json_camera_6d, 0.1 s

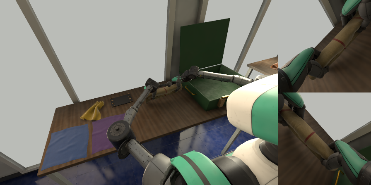R 267 -19 967, 7 76 65, -55 -51 66, 10, tips 17 38 122, 21 66 124, 4 60 124, -13 59 121, -27 63 109. L 96 34 925, 8 76 65, 8 65 -76, 8, tips 18 -36 122, 21 -63 125, 4 -54 124, -13 -56 122, -27 -57 109. Base. Camera 700, -8 -77 -63
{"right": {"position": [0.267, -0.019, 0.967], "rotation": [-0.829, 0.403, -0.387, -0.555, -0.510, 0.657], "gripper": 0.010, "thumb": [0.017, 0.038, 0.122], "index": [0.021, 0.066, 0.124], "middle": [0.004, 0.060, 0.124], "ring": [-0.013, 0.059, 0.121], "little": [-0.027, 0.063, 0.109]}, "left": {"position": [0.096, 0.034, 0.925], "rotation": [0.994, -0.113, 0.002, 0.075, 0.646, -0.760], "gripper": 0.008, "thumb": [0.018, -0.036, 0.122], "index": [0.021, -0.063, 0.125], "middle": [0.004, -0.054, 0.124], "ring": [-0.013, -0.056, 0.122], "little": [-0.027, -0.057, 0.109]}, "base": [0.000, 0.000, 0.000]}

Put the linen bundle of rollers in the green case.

{"right": {"position": [0.265, -0.022, 0.964], "rotation": [-0.827, 0.405, -0.389, -0.558, -0.509, 0.656], "gripper": 0.000, "thumb": [0.017, 0.050, 0.118], "index": [0.020, 0.058, 0.123], "middle": [0.004, 0.060, 0.124], "ring": [-0.013, 0.058, 0.120], "little": [-0.027, 0.063, 0.109]}, "left": {"position": [0.096, 0.032, 0.923], "rotation": [0.994, -0.106, -0.002, 0.067, 0.646, -0.760], "gripper": 0.000, "thumb": [0.017, -0.049, 0.118], "index": [0.021, -0.054, 0.122], "middle": [0.004, -0.054, 0.123], "ring": [-0.013, -0.056, 0.122], "little": [-0.028, -0.057, 0.109]}, "base": [0.000, 0.000, 0.000]}
